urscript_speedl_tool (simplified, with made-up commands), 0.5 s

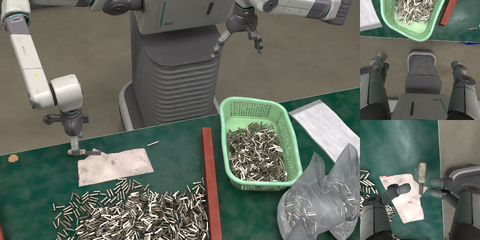R -264 1156 877, -1 100 -1, -13 0 99, 33, tips 0 -26 130, 12 24 130, -12 24 130. L 218 943 1090, 0 100 0, -96 0 -28, 126, tips 0 75 145, 12 -74 147, -12 -74 147. Camera 1215, 4 76 65, 100 -5 0

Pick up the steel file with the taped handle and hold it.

right: speedl(in_tool([0.009, 0.010, 0.063, 0.00, 0.00, 0.12]), a=5)
right: rq_move(188)
right: set_thumb([0.000, 0.000, 0.000])
right: set_index([0.000, 0.000, 0.000])
right: set_middle([0.000, 0.000, 0.000])
left: speedl(in_tool([0.000, 0.000, 0.000, 0.00, 0.00, 0.00]), a=5)
left: rq_move(0)
left: set_thumb([0.000, 0.000, 0.000])
left: set_index([0.000, 0.000, 0.000])
left: set_middle([0.000, 0.000, 0.000])
